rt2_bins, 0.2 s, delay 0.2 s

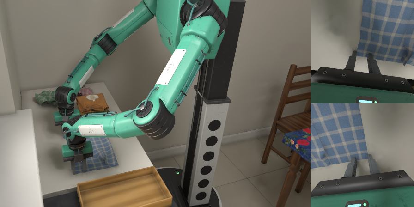R 572 -5 793, 0 0 -100, 99 16 0, 30. L 530 250 793, 0 -1 -100, -99 -12 1, 30. Base. Camera 501 1206 1633, -24 -84 -49, -97 23 7

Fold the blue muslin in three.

0 128 128 128 128 128 127 224 128 128 128 128 128 128 195 128 128 128
